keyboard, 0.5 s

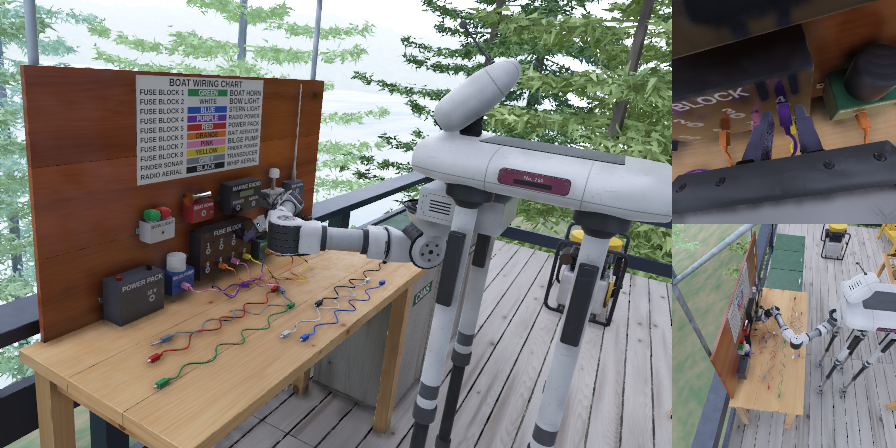R -235 600 1670, -61 70 36, 51 0 86, 26. Base. Camera 732, 3 30 95, 99 -11 0

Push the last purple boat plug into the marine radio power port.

> d37 r40 s43 k3 l5
